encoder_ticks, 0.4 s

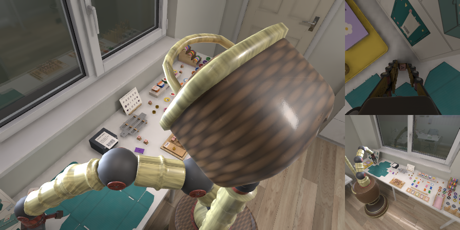R joints -54 34 30 69 6 38 -25, 443 597 36, 4 16 -99, 96 -27 -1, 27. Torso joints 123. Base. Camera -57 392 1085, 50 -48 -72, -64 -77 7
1435,2439,2386,2830,2117,2483,1764,27,123,0,0,2048

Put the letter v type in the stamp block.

1435,2440,2387,2829,2117,2481,1764,12,123,0,0,2048
